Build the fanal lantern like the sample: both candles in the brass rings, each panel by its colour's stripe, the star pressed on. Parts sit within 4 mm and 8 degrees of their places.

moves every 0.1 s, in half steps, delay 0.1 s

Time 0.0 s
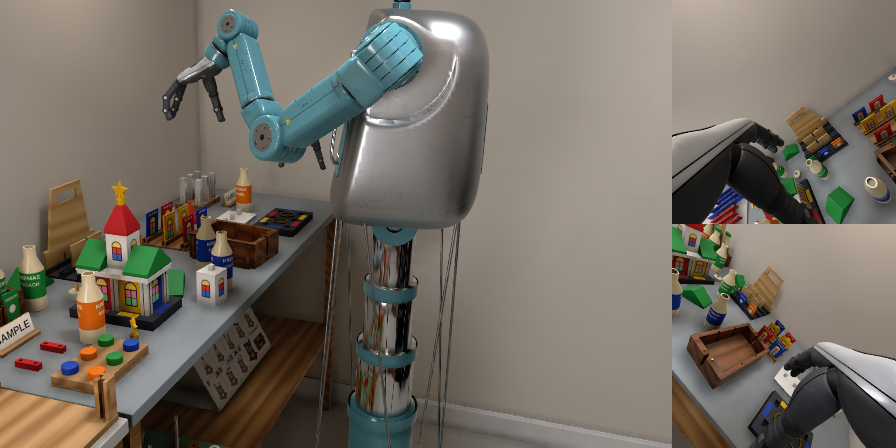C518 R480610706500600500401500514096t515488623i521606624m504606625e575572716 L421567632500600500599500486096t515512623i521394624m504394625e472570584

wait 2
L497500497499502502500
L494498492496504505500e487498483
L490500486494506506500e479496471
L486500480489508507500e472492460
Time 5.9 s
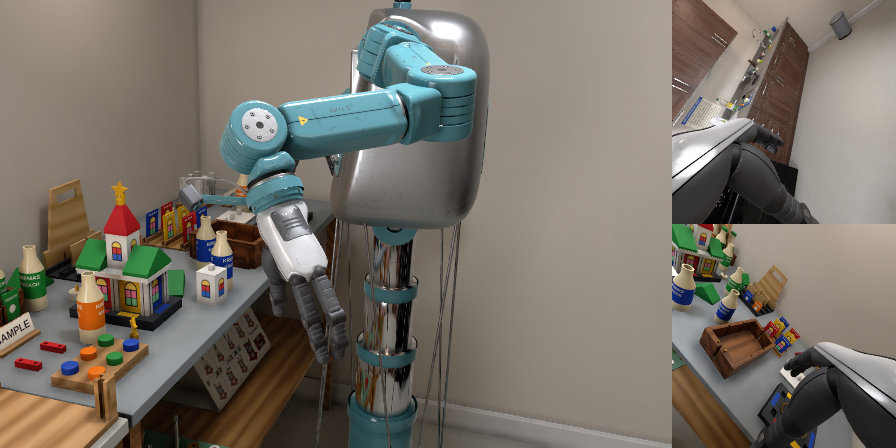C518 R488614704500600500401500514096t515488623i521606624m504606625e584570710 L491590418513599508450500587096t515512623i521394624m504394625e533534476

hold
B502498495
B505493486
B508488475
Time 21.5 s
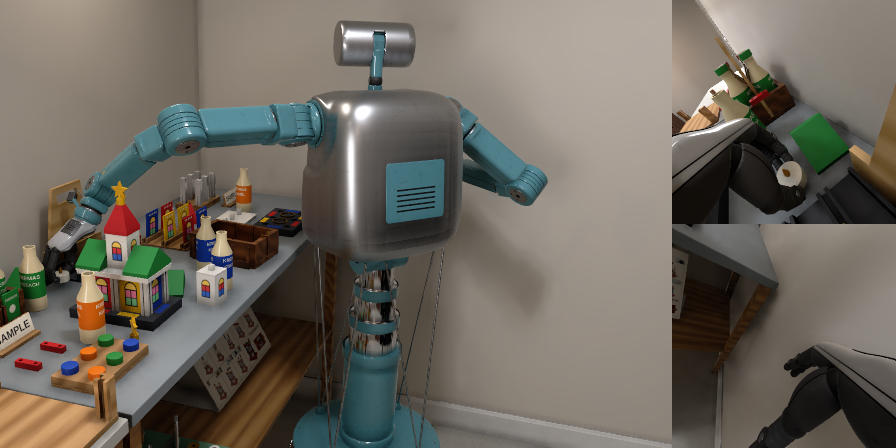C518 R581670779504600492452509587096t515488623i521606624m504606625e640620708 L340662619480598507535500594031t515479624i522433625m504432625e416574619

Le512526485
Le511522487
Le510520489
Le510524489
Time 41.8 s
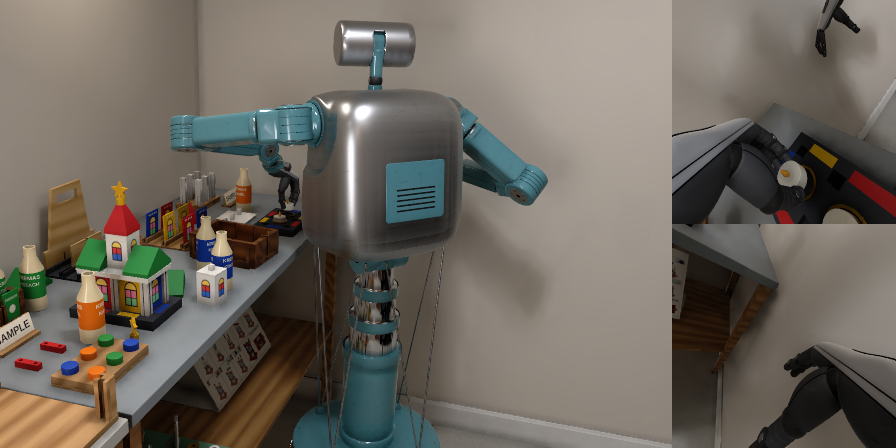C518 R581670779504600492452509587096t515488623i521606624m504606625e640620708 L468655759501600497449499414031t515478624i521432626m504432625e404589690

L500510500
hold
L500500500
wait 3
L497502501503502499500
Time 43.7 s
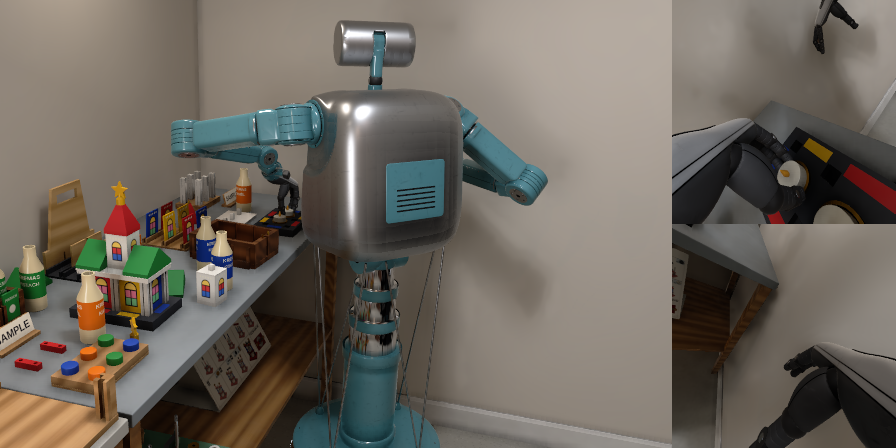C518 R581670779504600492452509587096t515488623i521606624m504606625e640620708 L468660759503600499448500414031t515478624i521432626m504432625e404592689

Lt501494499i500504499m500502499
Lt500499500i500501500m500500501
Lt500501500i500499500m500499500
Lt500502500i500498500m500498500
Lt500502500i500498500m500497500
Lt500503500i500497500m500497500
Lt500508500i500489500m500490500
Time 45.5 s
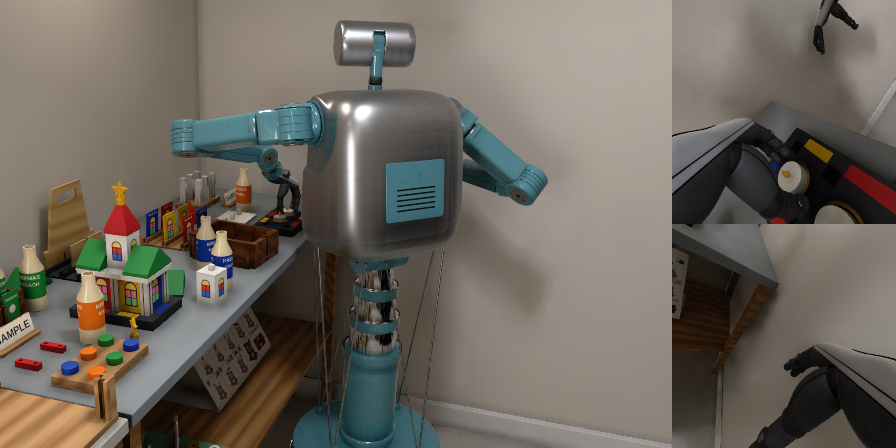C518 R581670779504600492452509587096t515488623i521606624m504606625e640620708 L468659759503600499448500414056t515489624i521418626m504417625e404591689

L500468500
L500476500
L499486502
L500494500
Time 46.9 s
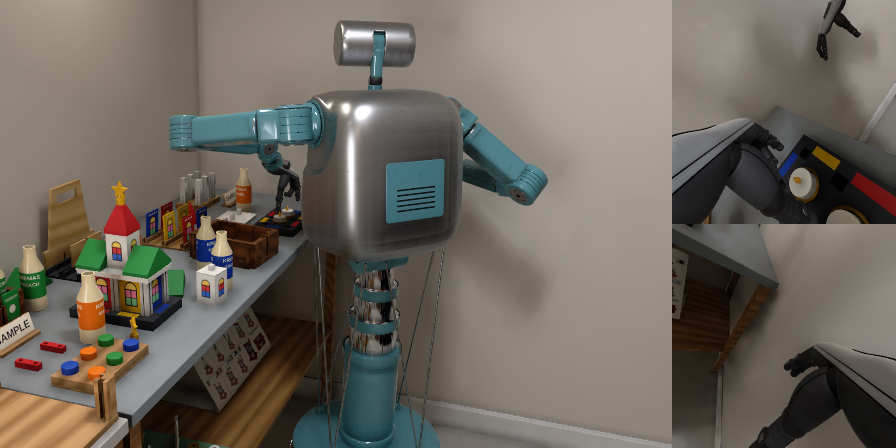C518 R581670779504600492452509587096t515488623i521606624m504606625e640620708 L468653759503600499448500414069t515510624i516396624m505454586e404589689

Lm500502493
Lm500500495
hold
hold
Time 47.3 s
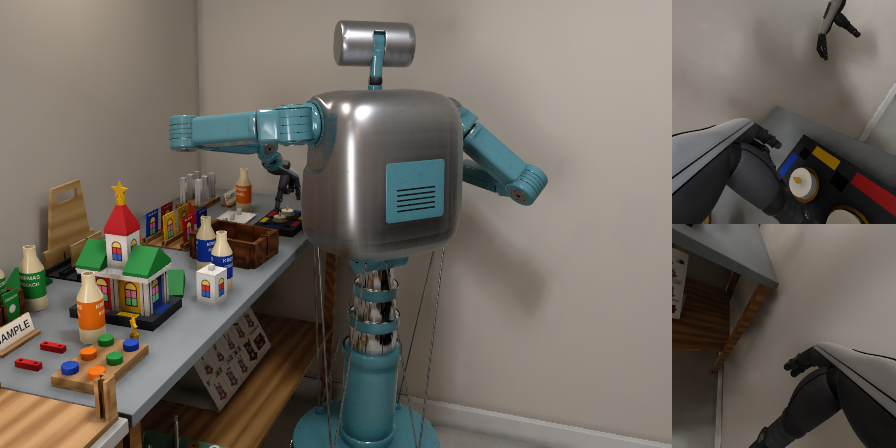C518 R581670779504600492452509587096t515488623i521606624m504606625e640620708 L468653759503600499448500414072t516512623i515395624m506456575e404589689

hold
L500486500t500497501i500509502
L497470501500498500500t500491502i500515502
L490446505500492500500t500489501i500517501e495464496
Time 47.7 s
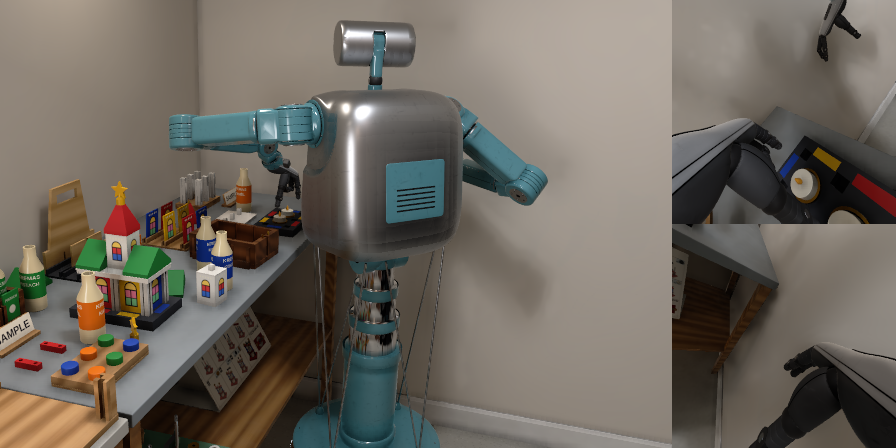C518 R581670779504600492452509587096t515488623i521606624m504606625e640620708 L467650759503600499449500414065t516510624i515403625m506456574e403587689

L480426510498484499500t500489501i500512500
L469420516499476497500t500489500i500511500
L457428521498468495500t500489500i500512500
L447442523498464495500t500489500i500512500
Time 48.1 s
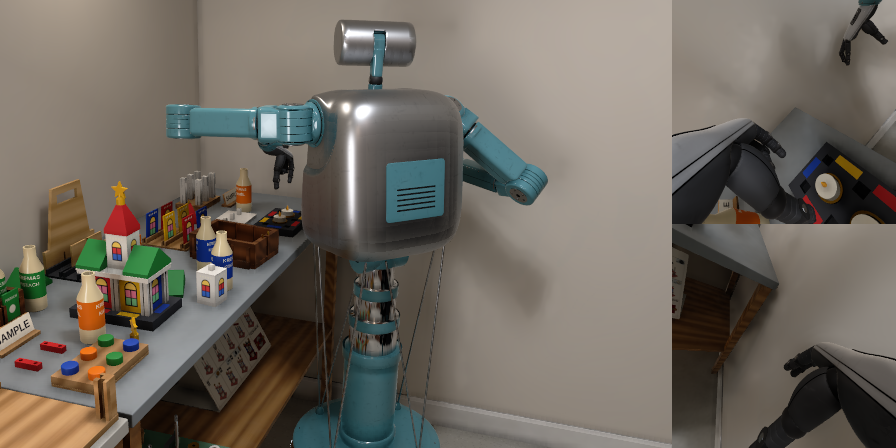C518 R581670779504600492452509587096t515488623i521606624m504606625e640619708 L462636762504600499461500408046t516497625i515417626m506456574e402580687

L444454527498462495500t500490500i500512500
L442464526499462496500t500490500i500505500
L442474526499462496500t500491500i500505500
L441480528499462496500t499491500
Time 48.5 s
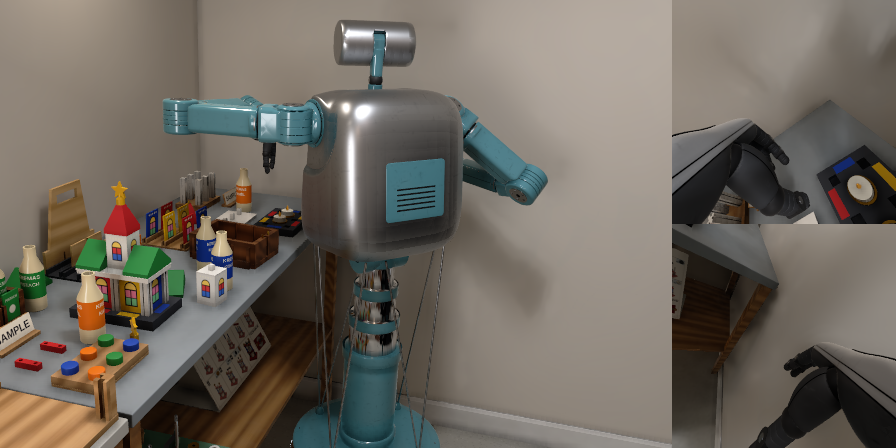C518 R581670779504600492452509587096t515488623i521606624m504606625e640619708 L451626767509600499488500401027t516485625i516428626m506456574e401576684

L442484526499462496500t500501500i500503500
L442488526501462496500t500496499i500507499m500500498
L444490527501464496500t500496500i500501500m500501500e501490504
L444494525501464496500t500495499i500502499
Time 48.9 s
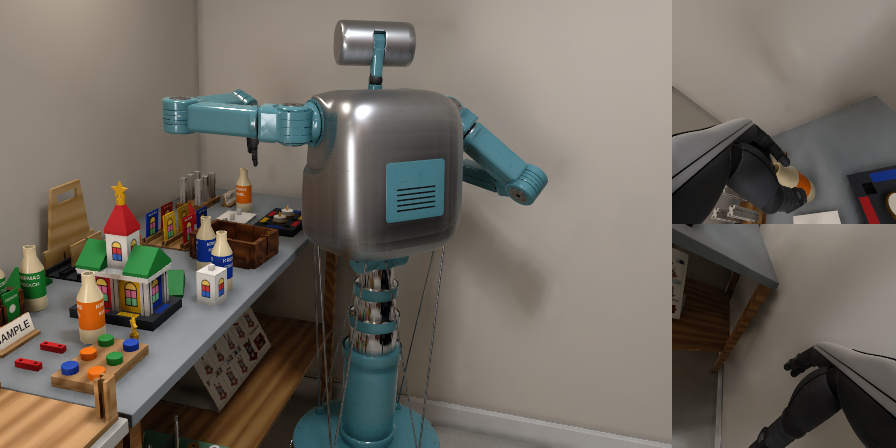C518 R581670779504600492452509587096t515488623i521606624m504606625e640620708 L437623774513599502519500402019t515479624i516434625m506456573e401575683

L444494525501462496500t500492499i500504499m500500499
L444498525501462496500t500498500i500498500m500500501
L446500525501462496500
L446500525503464497500i499496501m500500501
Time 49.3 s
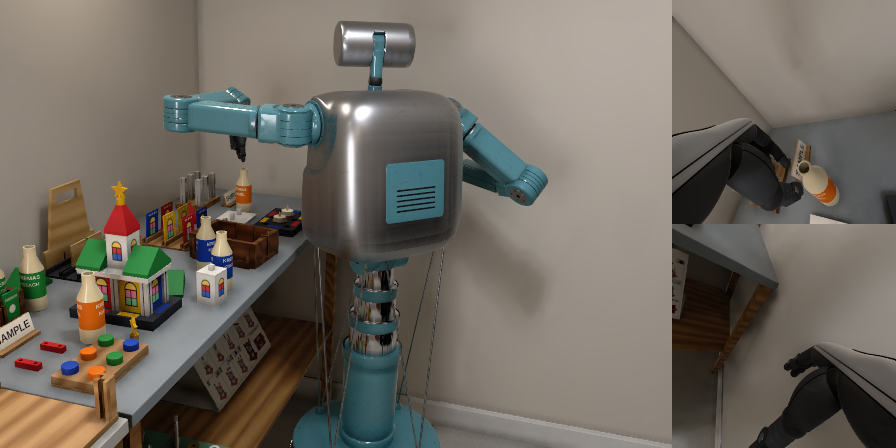C518 R581670779504600492452509587096t515488623i521606624m504606625e640620708 L426622778514599506542500409013t515474624i516434625m506457574e401575685

L444502525503464499500
L443502524503462497500
L444502527503462497500
L442504526503462497500
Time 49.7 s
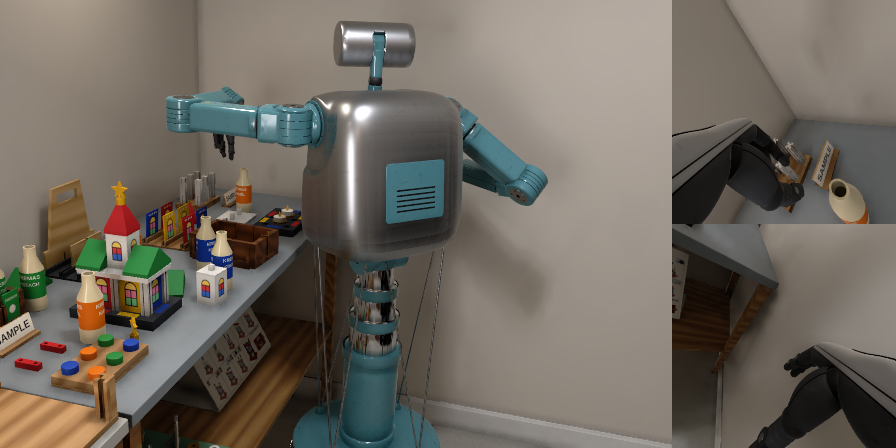C518 R581670779504600492452509587096t515488623i521606624m504606625e640620708 L413622785515598513568500427016t515475624i515431626m506457574e403576689

L441508528503462499500e511498529
L437510528504462499500
L436512530505464498500
L432520529505464498500
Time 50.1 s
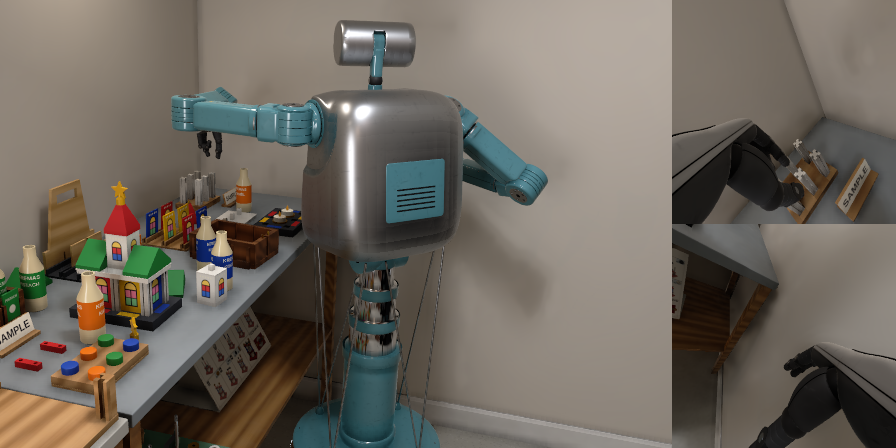C518 R581670779504600492452509587096t515488623i521606624m504606625e640620708 L401624790512598518584500445016t515475624i515431626m506457574e404576694

L429524532504464499500
L433534531504466499500
L441542528504472501500
L459546519502484501500
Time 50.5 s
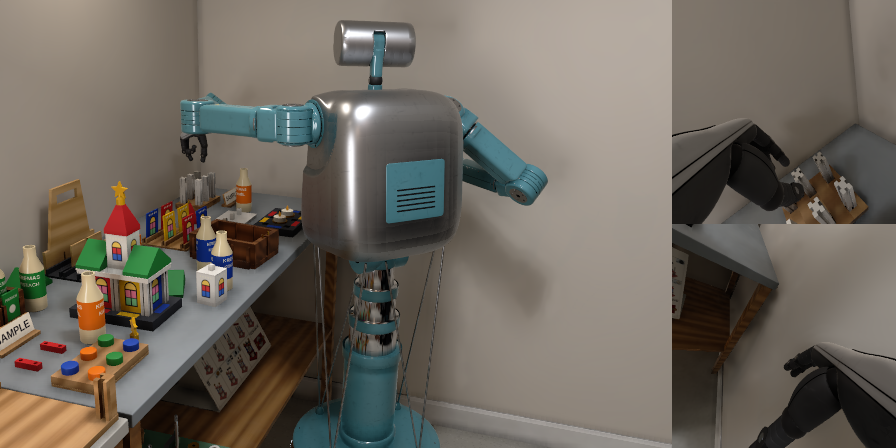C518 R581670779504600492452509587096t515488623i521606624m504606625e640620708 L385631798508597524595499470016t515475624i515431626m506457574e410581705

L477542511
L490530505
L497518503
hold
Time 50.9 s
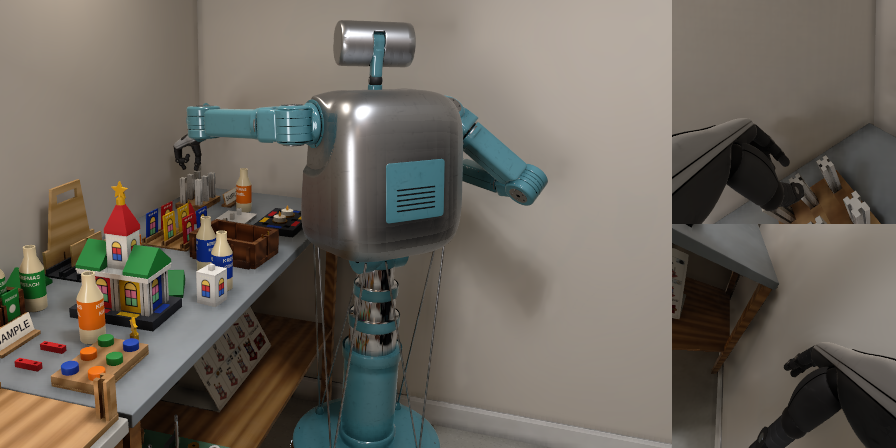C518 R581670779504600492452509587096t515488623i521606624m504606625e640620708 L382638799507597525596500472016t515475624i515431626m506457574e412584708

hold
L501500498
hold
L500500500
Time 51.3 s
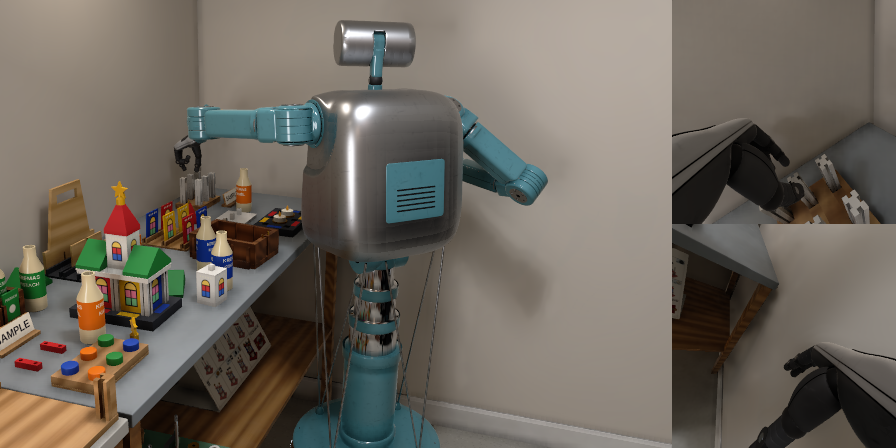C518 R581670779504600492452509587096t515488623i521606624m504606625e640620708 L382638799507597525596500472016t515475624i515431626m506457574e412584708

L500502500
L500510500e501498498
L501520498e501502498
L501526498502500501500
L501532498
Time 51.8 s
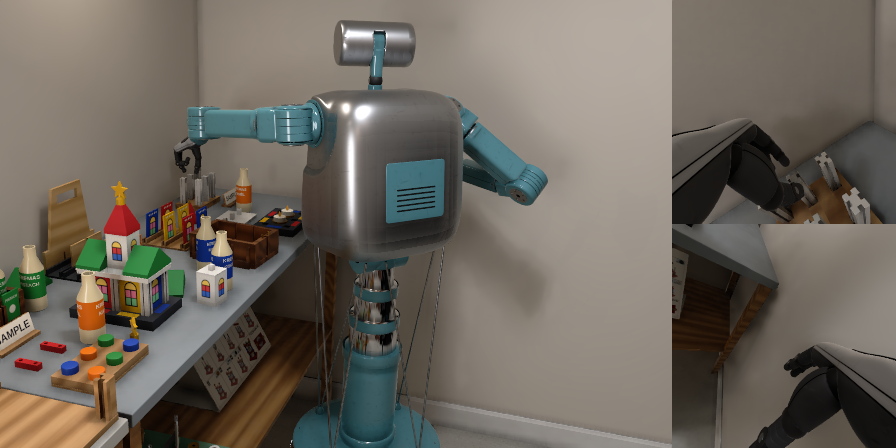C518 R581670779504600492452509587096t515488623i521606624m504606625e640620708 L382641799507597525596500472016t515475624i515431626m506457574e412585708

L500526500
L500518500
L500508500
hold
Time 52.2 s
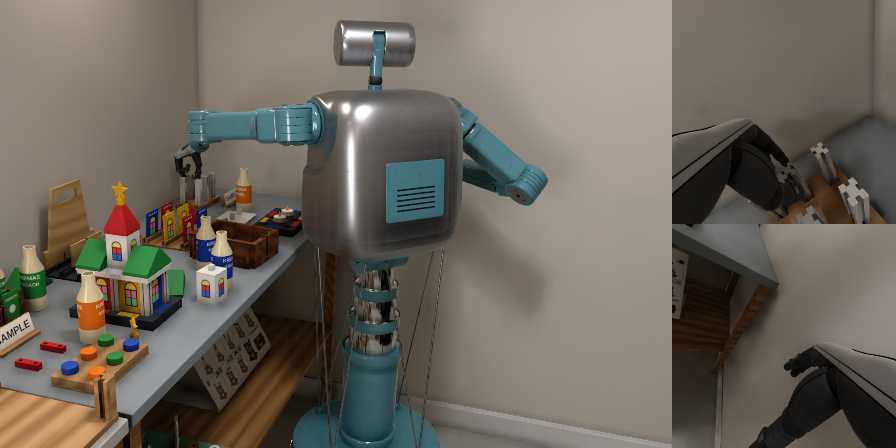C518 R581670779504600492452509587096t515488623i521606624m504606625e640620708 L382646799507596525596500472016t515475624i515431626m506457574e412587708

hold
Lt500494500i500506500
hold
Li501506500
Lt500495500i501506500
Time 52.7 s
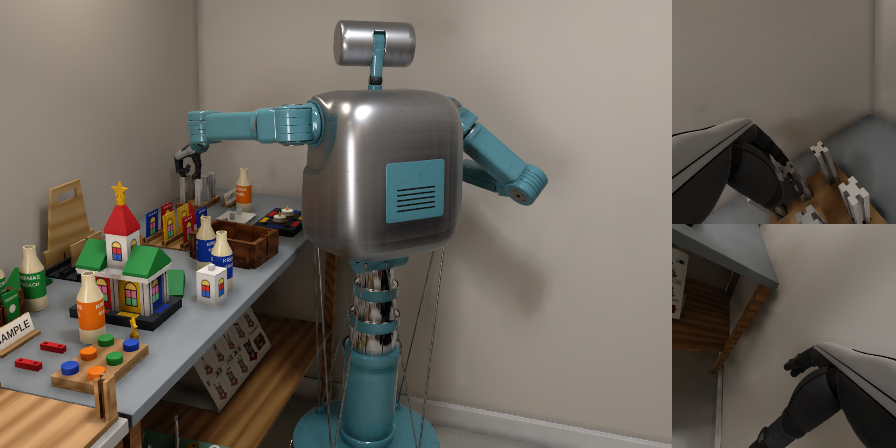C518 R581670779504600492452509587096t515488623i521606624m504606625e640620708 L382646799507596526596500472009t515470625i515436626m506457574e412587708

Lt500496500i501506500
Lt500496500i500504500
Lt500497499i500504499
L500502500t500493497i501508497m500500498
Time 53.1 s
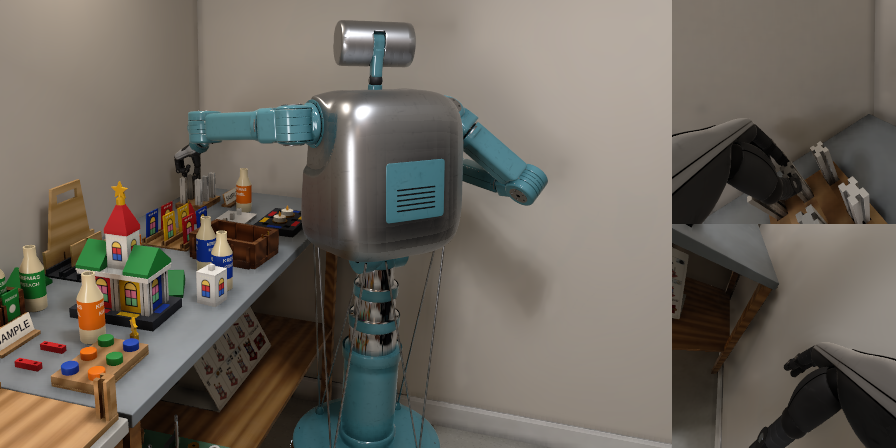C518 R581670779504600492452509587096t515488623i521606624m504606625e640620708 L382646799507596526596500472006t515469625i516439626m506457574e412587708

Lt501489496i502511496m500500497
Lm500500497
L500498500t501488497i502510497m500500497
L500492500m500500497
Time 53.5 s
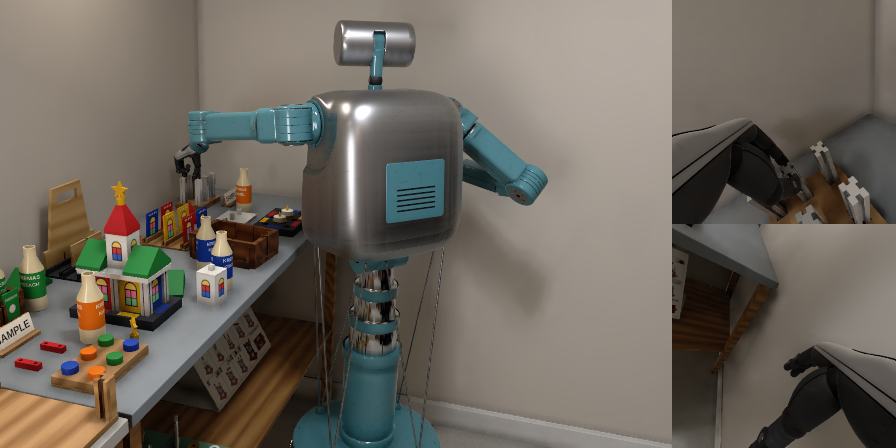C518 R581670779504600492452509587096t515488623i521606624m504606625e640620708 L382646799507596526596500472004t515468624i516440625m506457572e413587708

L500484500m500500497
L500476500
L500472500t501490497i501511496m500500497
L500476500
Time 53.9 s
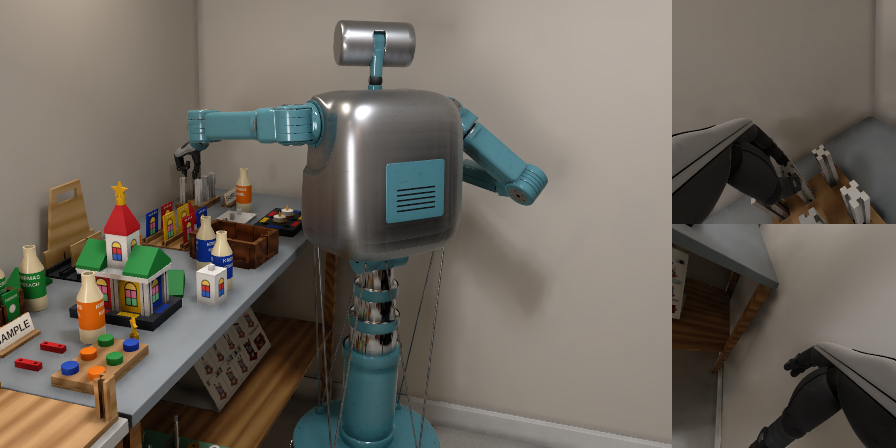C518 R581670779504600492452509587096t515488623i521606624m504606625e640620708 L382643799507596526596500472004t516467624i516440626m506456568e412586707

L500486500
L500494500m500500497
hold
hold
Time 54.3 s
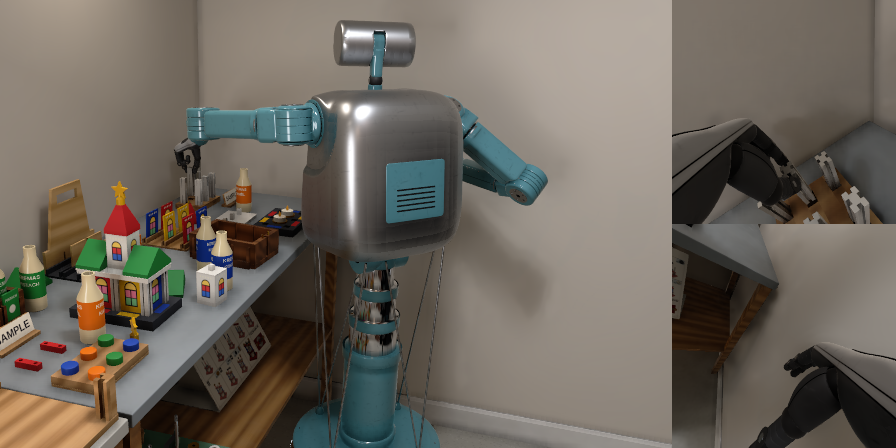C518 R581670779504600492452509587096t515488623i521606624m504606625e640620708 L382640799507596525596500472004t515468624i516440625m507456566e412585707

L500486500t501489497m500499498
L500468500500502500500
L505442498500506500500
L510422495501512503500e486460480
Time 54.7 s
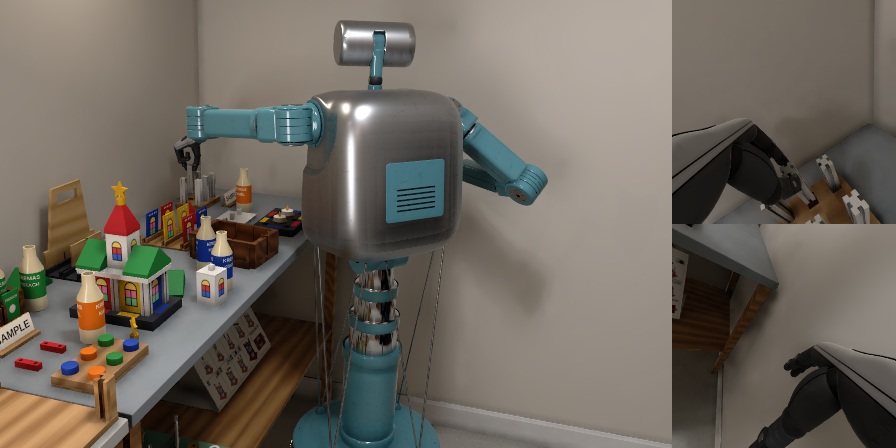C518 R581670779504600492452509587096t515488623i521606624m504606625e640620708 L382635799507596525596500471005t515468624i516440625m507455563e411582706

L520406492503522503500e480452467
L531402486503530503500
L543410479504534501500
L553420477506536502500
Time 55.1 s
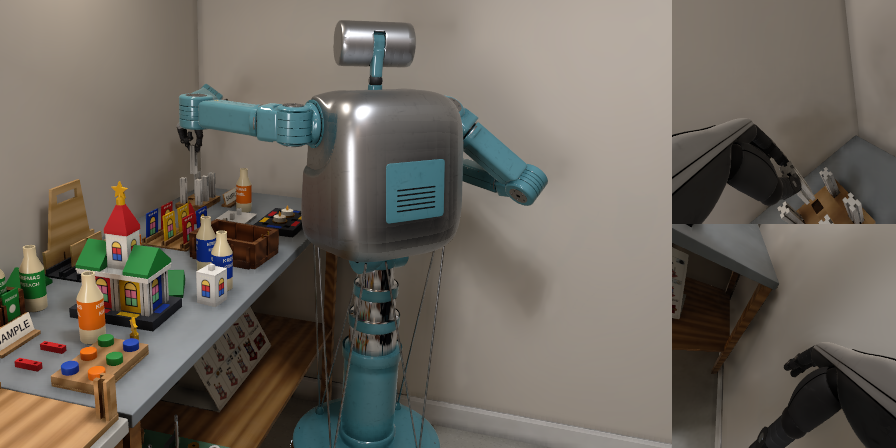C518 R581670779504600492452509587096t515488623i521606624m504606625e640620708 L388616797509596526589504455005t515468624i516440625m507455563e406573698

L563438472506538502500
L570450470506538502500
L572464471506538500500
L573474469504538499500e488492455
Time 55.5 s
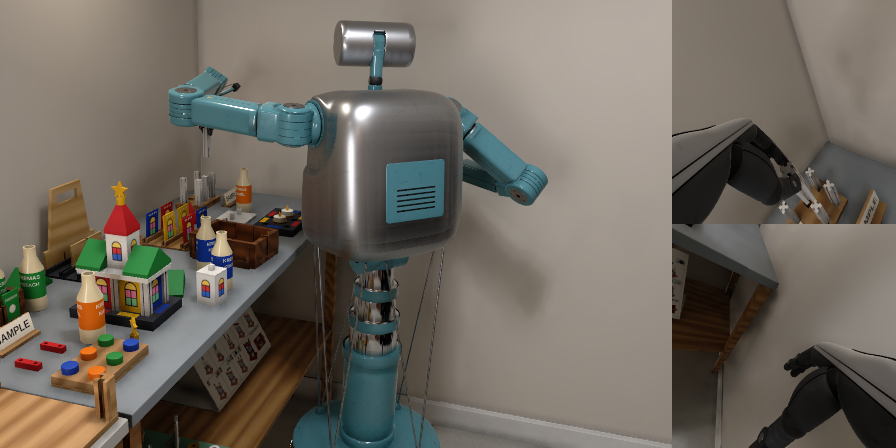C518 R581670779504600492452509587096t515488623i521606624m504606625e640620708 L402603791515595527574508433005t515468624i516440625m507455563e402571688

L573484469504538499500e491494461
L573492469506536500500
L575498469507536498500
L575502469505538498500
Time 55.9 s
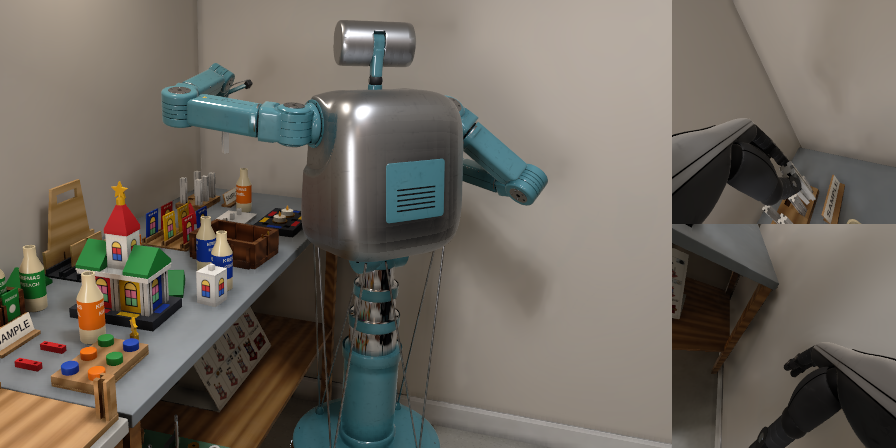C518 R581670779504600492452509587096t515488623i521606624m504606625e640619708 L416600785520594527556511418005t515468624i516440625m507455563e401570681

L573506469505538498500
L573514469505538498500
L572522471505538498500
L572530471505538498500
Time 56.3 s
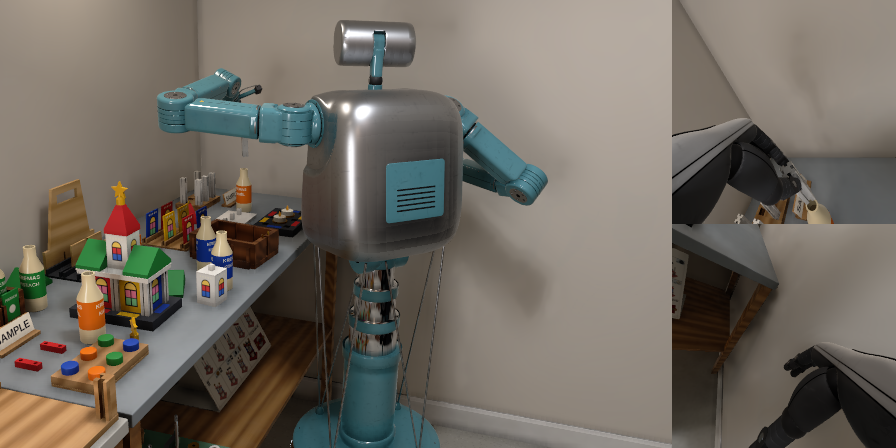C518 R581670779504600492452509587096t515488623i521606624m504606625e640619708 L432601778528593524531515406005t515468624i516440625m507455563e400573676

L570542472506538496500
L565554472506536496500e500520489
L557570476506536496500e500524494
L552582480504536495500
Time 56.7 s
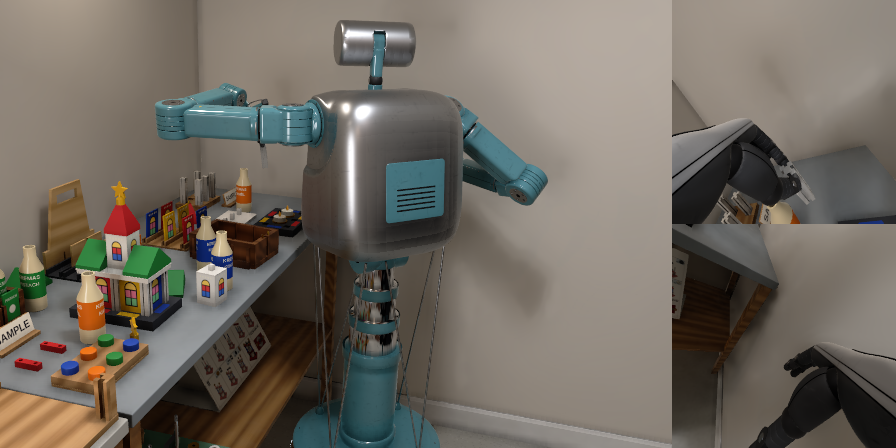C518 R581670779504600492452509587096t515488623i521606624m504606625e640619708 L447610771536591519505518402005t515468624i516440625m507455563e399577673

L539592486504534495500
L527592490503530497500
L515582493503520499500
L508564496503510499500
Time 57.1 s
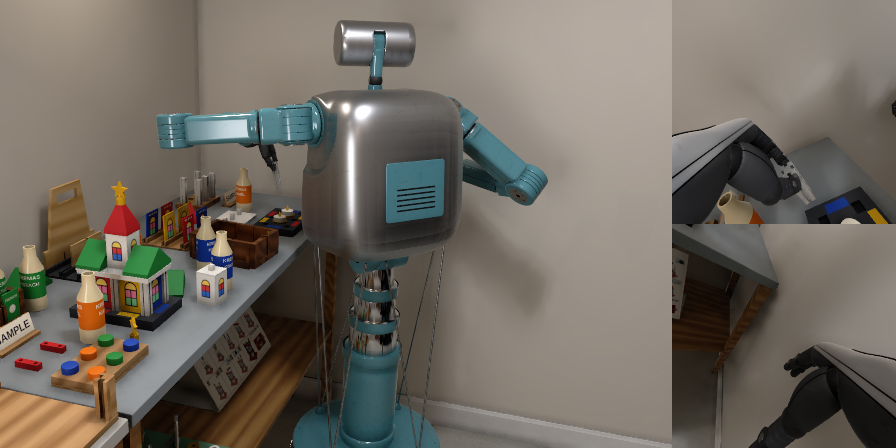C518 R581670779504600492452509587096t515488623i521606624m504606625e640620708 L456628768542590512481521404005t515468624i516440625m507455563e400585674

L503546499
L501532498
L500520500
L500514500
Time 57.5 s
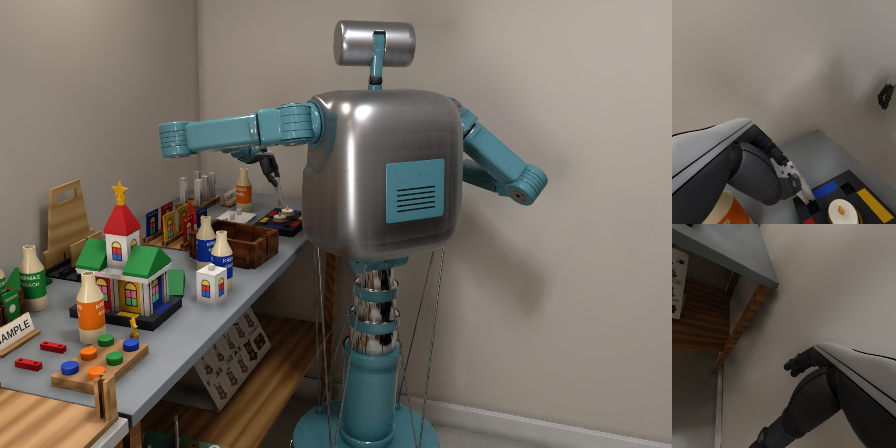C518 R581670779504600492452509587096t515488623i521606624m504606625e640620708 L457639767543589511477523405005t515468624i516440625m507455563e401590674

hold
hold
hold
L500500500496502501500
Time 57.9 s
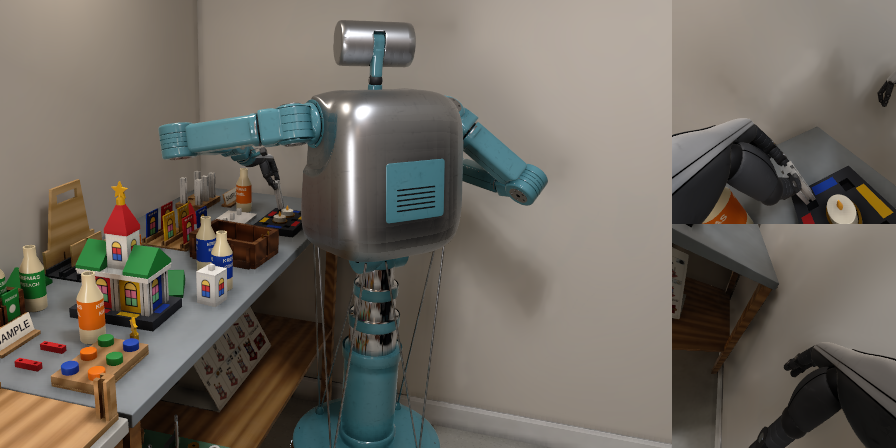C518 R581670779504600492452509587096t515488623i521606624m504606625e640620708 L457641767543589511477523405005t515468624i516440625m507455563e401591675

L500502500494502500500
L499502502494502500500
L498502499494502500500
hold
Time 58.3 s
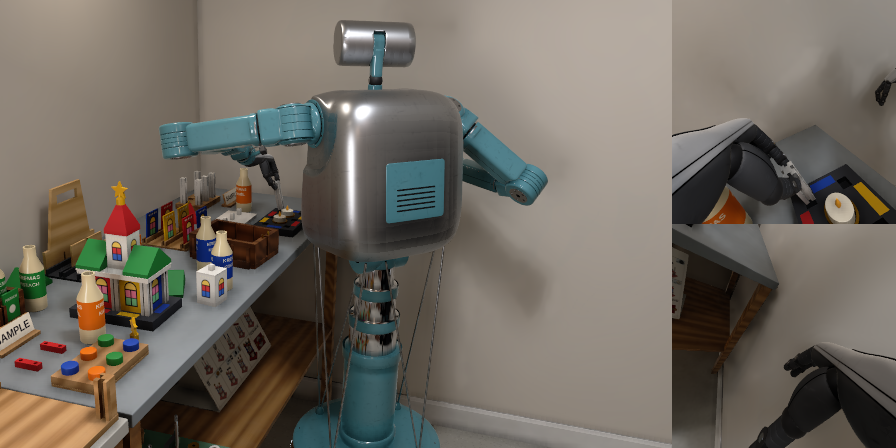C518 R581670779504600492452509587096t515488623i521606624m504606625e640620708 L457641767543590507476519405005t515468624i516440625m507455563e401591676

hold
hold
hold
L502500501498500499500
L502502501
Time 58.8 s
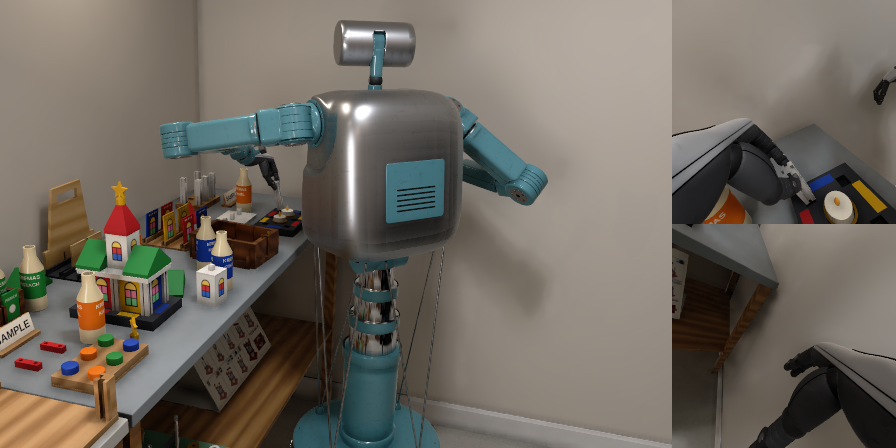C518 R581670779504600492452509587096t515488623i521606624m504606625e640620708 L457641767543590505475518405005t515468624i516440625m507455563e401591676

L500506500
L498508499
L498506499
L497504501
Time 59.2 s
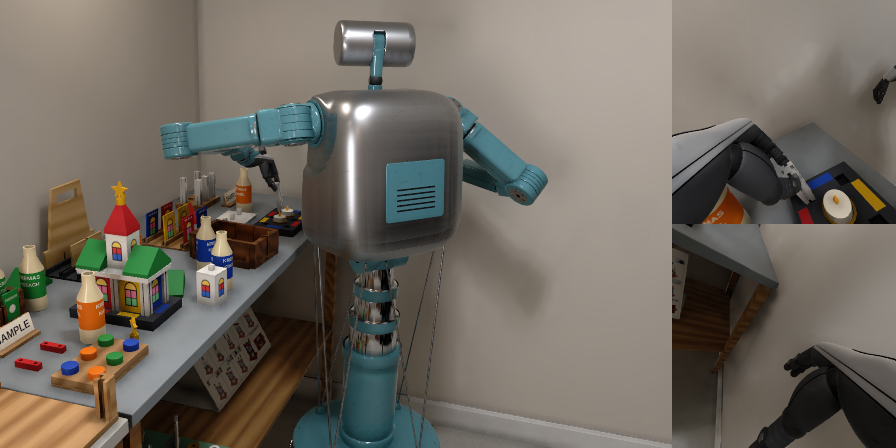C518 R581670779504600492452509587096t515488623i521606624m504606625e640620708 L457642767544590505475517405005t515468624i516440625m507455563e401591677

L496502501
L498502499501498503500e499492502
L505500498504498508500e497486501
L512498496504500512500
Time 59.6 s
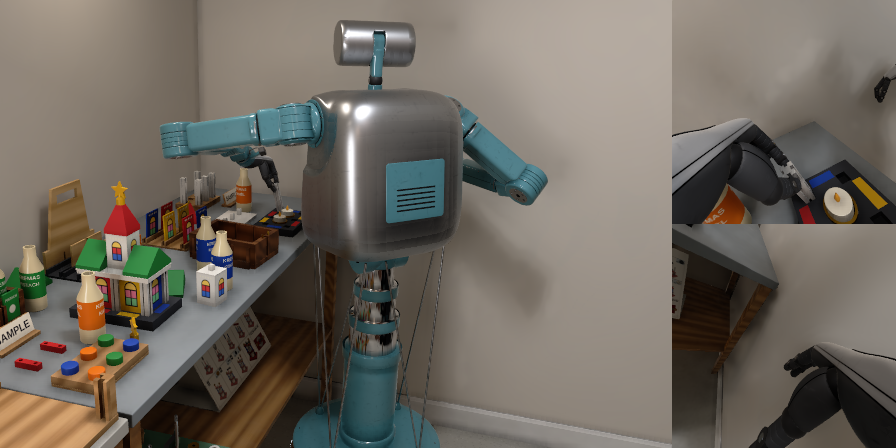C518 R581670779504600492452509587096t515488623i521606624m504606625e640619708 L457643767541591506476517405005t515468624i516440625m507455563e401590677

L515498495503500514500
L515500495503498516500
L512500496503498514500
L506500496
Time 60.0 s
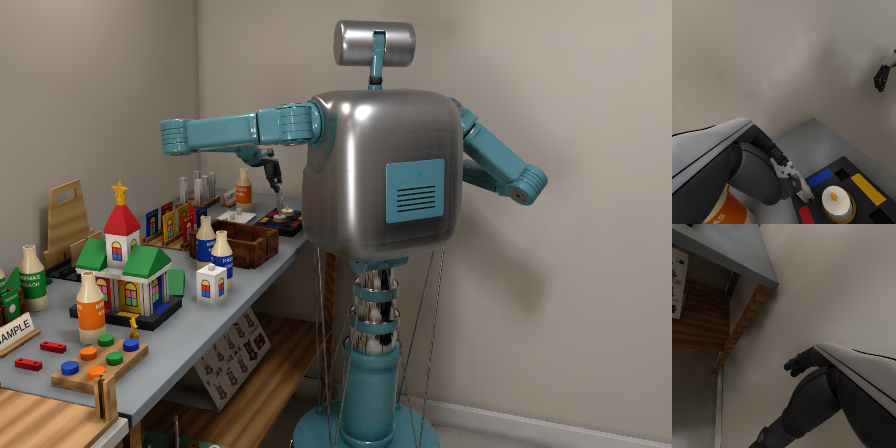C518 R581670779504600492452509587096t515488623i521606624m504606625e640620708 L459643766532594508475517405005t515468624i516440625m507455563e401589677

L503500499499500502500
L503502503493500502500
L503502510489500502500
L504504512486500503500
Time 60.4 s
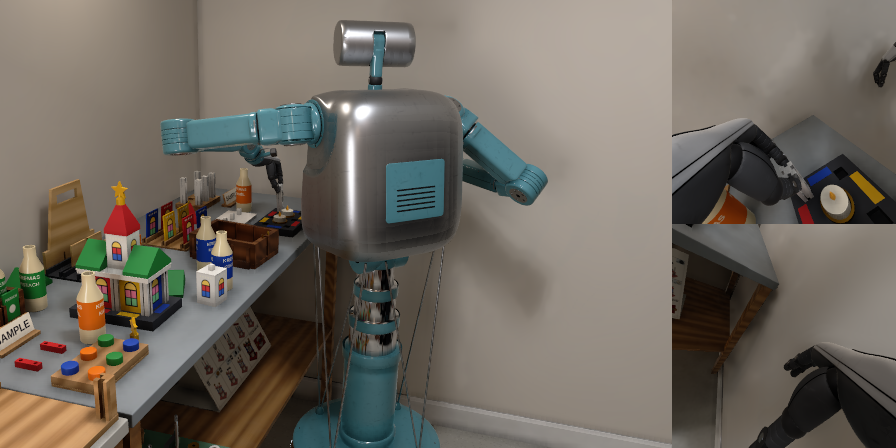C518 R581670779504600492452509587096t515488623i521606624m504606625e640620708 L460643766530595506474514404005t515468624i516441625m507455563e401589678

L504506512488500504500
L504506512489500502500
L502506511489500502500
L502506511490500503500
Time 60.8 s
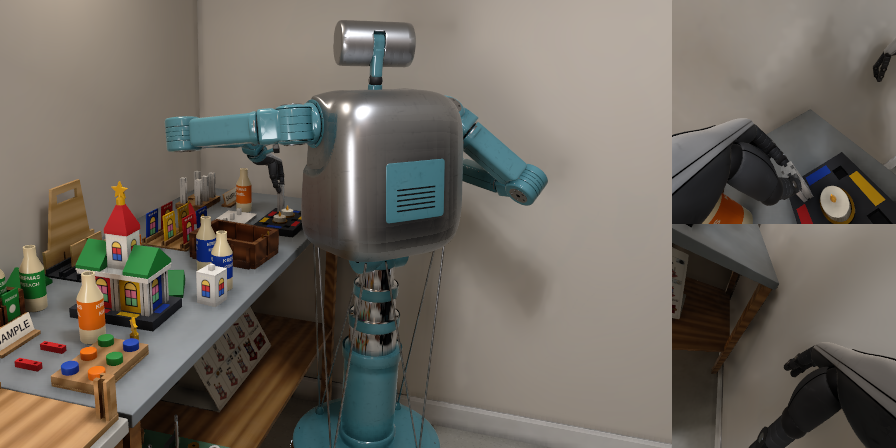C518 R581670779504600492452509587096t515488623i521606624m504606625e640620708 L460644768528596497474505404005t515468624i516441625m507455563e402588685

L503506510490500503500
hold
hold
L500500500
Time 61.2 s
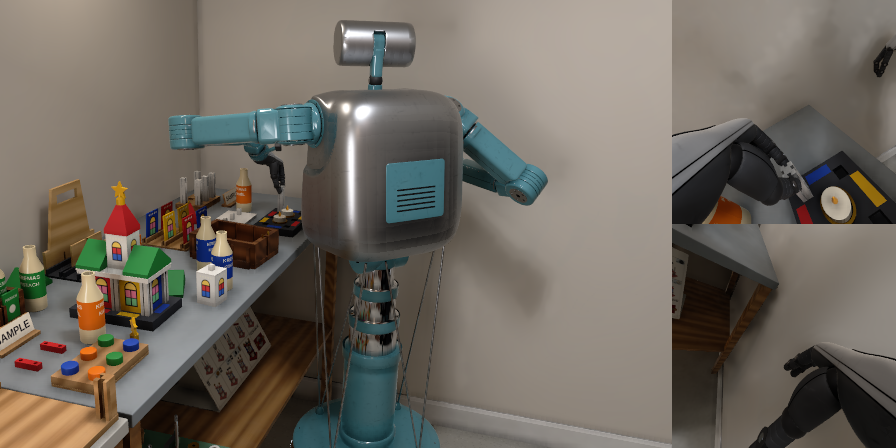C518 R581670779504600492452509587096t515488623i521606624m504606625e640620708 L461645770526596492474499403005t515468624i516441625m507455563e404588689

hold
Lt501491498i501508498
Lt500497499i500503499
Lt500501500i500499500
hold
Lt500502500i500498500
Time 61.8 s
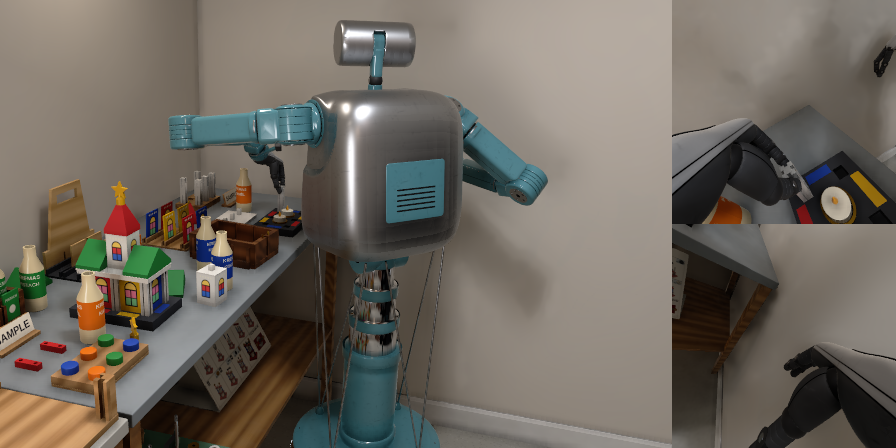C518 R581670779504600492452509587096t515488623i521606624m504606625e640620708 L461645770526596492474500403007t515469624i515439626m507455563e404588689

Lt500502500i500498500
Lt500505500i500494500m500500501
Lt500505500i500493500m500501505
Lm500501504
Lm500501509
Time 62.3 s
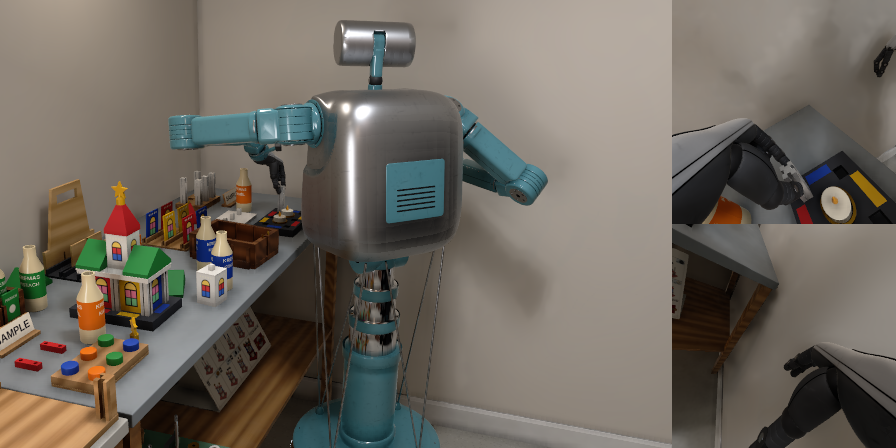C518 R581670779504600492452509587096t515488623i521606624m504606625e640620708 L461645770526596492474500403016t515475625i516432626m507456566e404588689

hold
Lm500500506
hold
hold
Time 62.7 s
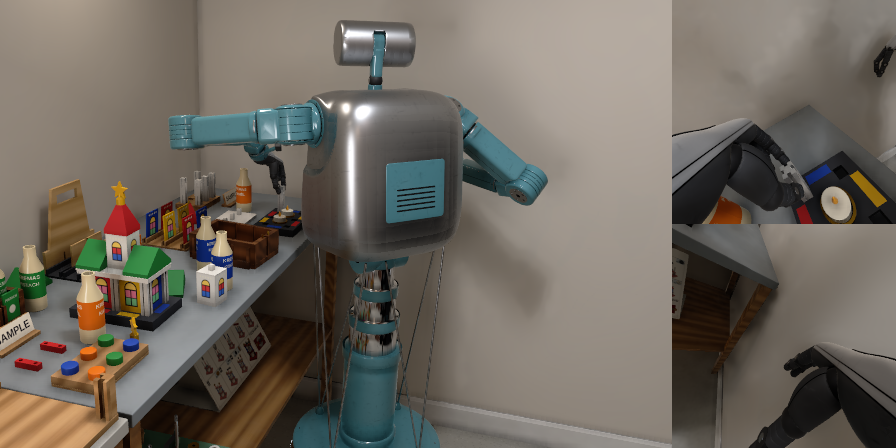C518 R581670779504600492452509587096t515488623i521606624m504606625e640620708 L461645770526596492474500403016t515475624i516431626m507457573e404588689

L500498500
L500488500
L497474501
L490452505499494502500e496472499
L480432508501486504500e494460494
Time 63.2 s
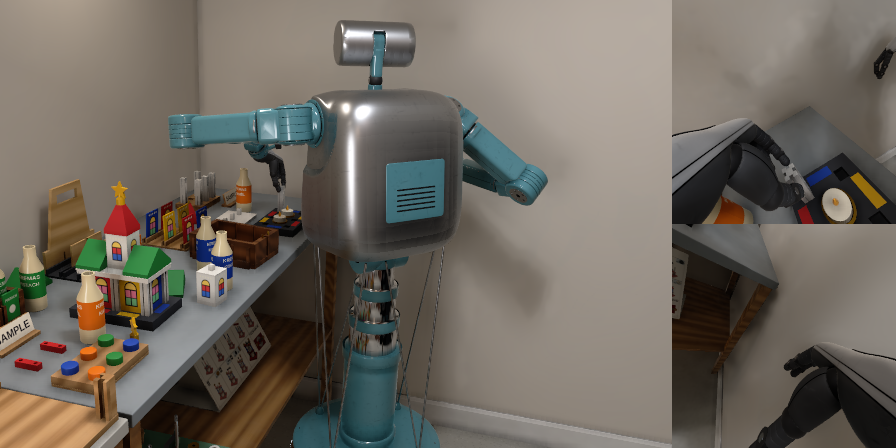C518 R581670779504600492452509587096t515488623i521606624m504606625e640619708 L460642770526596492475499403016t515475624i516431626m507457574e403585689

L468432512501474504500
L456442516501466504500
L451456518500464506500
L449466518500464506500
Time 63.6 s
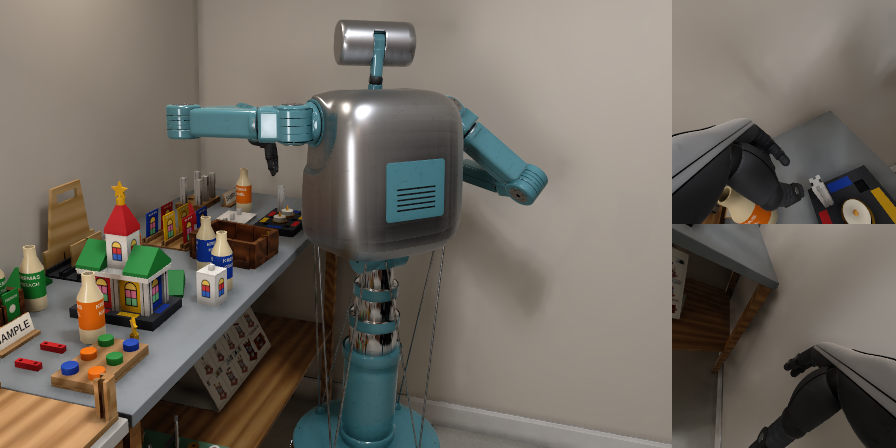C518 R581670779504600492452509587096t515488623i521606624m504606625e640619708 L453628773524597498495499400017t515475624i516431626m507457574e402578687

L448476520499462508500
L450484520499462508500
L452488521499464508500
L451490518500464506500
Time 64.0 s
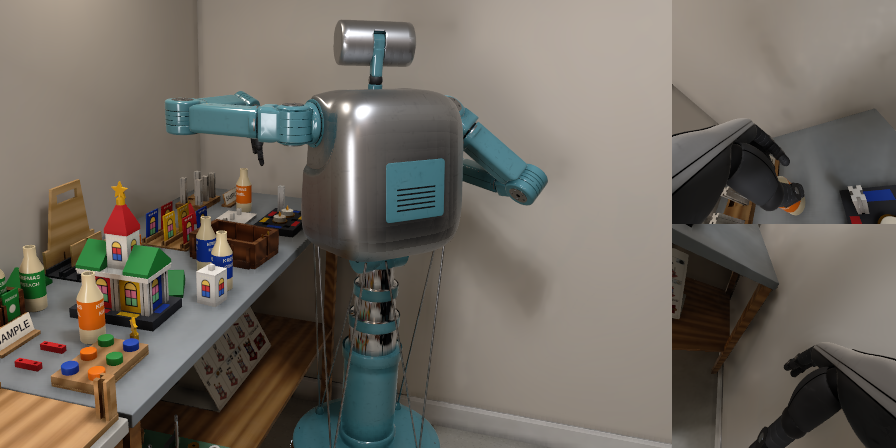C518 R581670779504600492452509587096t515488623i521606624m504606625e640619708 L442623777519598503522499402017t515475624i516431626m507457574e402576688

L451492518498462506500e503486514
L453496519497462508500
L455498520497464508500
L453498519497464508500
